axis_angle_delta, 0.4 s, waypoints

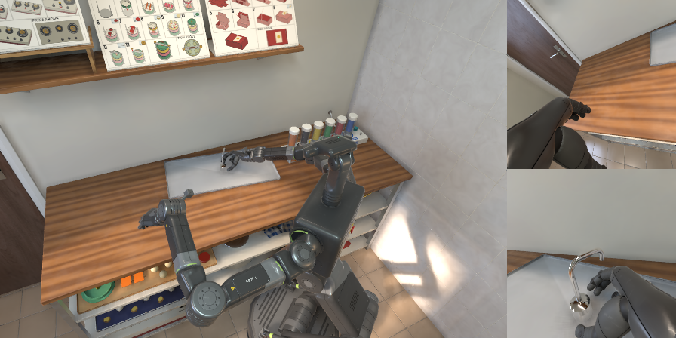R 679 -323 853, 43 59 -68, 86 -50 10, 57, tips 15 11 124, 24 82 125, 6 82 125, -10 40 66, -22 39 60. L 511 339 1109, 0 0 -100, -100 0 0, 96, tips 15 12 123, 21 -106 124, 4 -106 125, -13 -107 122, -28 -104 102. Base. Camera -107 778 2064, 35 -65 -68, -86 -51 4

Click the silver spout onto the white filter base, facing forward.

right position: 0.9 1.2 -0.6; rotation: -0.19 0.46 -0.86 0.1; gripper: 5.6; thumb: 0.1 0.0 0.0; index: 0.0 0.0 0.0; middle: -0.1 -0.1 0.0; ring: 0.0 0.0 0.0; little: 0.0 0.0 0.0
left position: 0.0 0.0 0.0
base: 0.0 0.0 0.0
